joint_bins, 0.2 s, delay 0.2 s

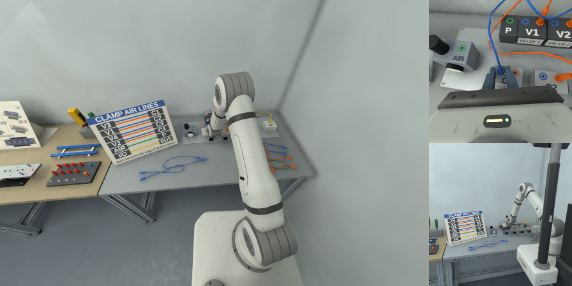R joints -14 47 108 -2 -20 1, 705 163 62, 68 18 -71, 26 -97 0, 21. Torso joints 528. Base. Camera 1 147 755, 65 -3 -76, -4 -100 0

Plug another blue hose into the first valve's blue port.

128 119 137 128 127 128 49 128 128 128 128
